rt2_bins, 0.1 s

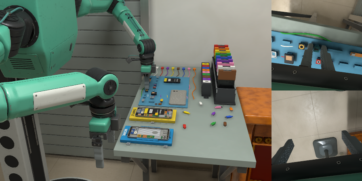R 395 -359 149, 0 0 -100, 0 100 0, 110. L 400 387 25, 0 0 -100, -2 100 0, 18. Base. Camera 626 -1062 666, -18 89 -41, 98 18 -3

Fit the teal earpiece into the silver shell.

0 128 128 128 128 128 128 0 128 128 128 128 128 128 220 128 128 128
